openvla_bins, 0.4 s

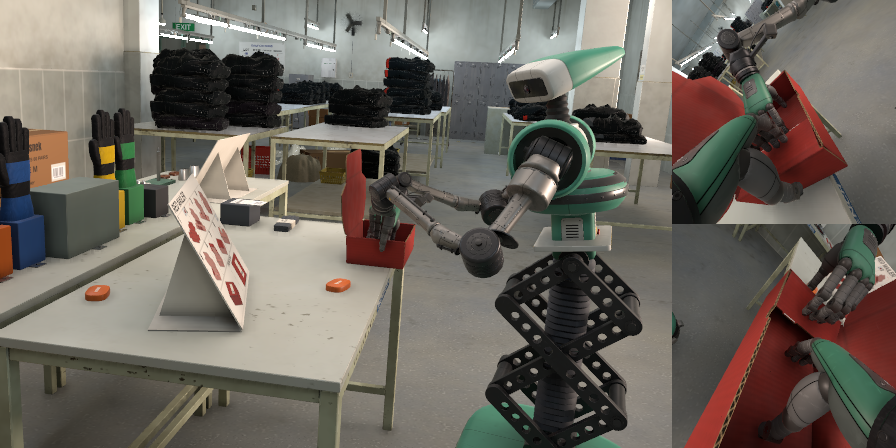R 152 75 2088, -16 96 23, -35 16 -92, 96, tips 16 -10 122, 21 106 124, 4 106 125, -13 107 122, -28 104 102. L 138 51 1931, -11 93 36, -18 34 -92, 61, tips 15 -9 125, 21 -84 125, 4 -84 126, -12 -85 122, -28 -87 109. Base. Camera 1305, 5 -98 -21

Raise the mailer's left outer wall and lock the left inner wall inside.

128 128 128 128 128 128 255 128 128 128 128 128 128 128 129 128 128 128 128 128 128 128 128 128 128 128 128 128 160 128 128 128 128 128 128 129 128 128 128 128 128 128 128 128 128 128 128
